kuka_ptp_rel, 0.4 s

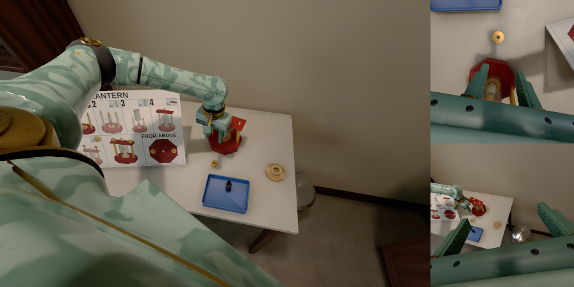R joints 86 67 -30 129 -106 92 -10, 374 -202 1448, 62 60 -50, 74 -67 11, 110. L joints 74 52 -100 93 99 -79 77, 442 310 936, -1 0 -100, -19 98 0, 44. Torso joints 458. Base. Head 37 53. Camera 91 44 1487, 48 36 -80, 60 -80 0

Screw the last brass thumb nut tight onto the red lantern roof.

R: PTP_REL {A1 0.08, A2 -0.05, A3 -0.04, A4 -0.05, A5 -0.03, A6 0.05, A7 -0.01}
L: PTP_REL {A1 -6.00, A2 -3.90, A3 -3.72, A4 -1.76, A5 -9.19, A6 8.76, A7 17.49}
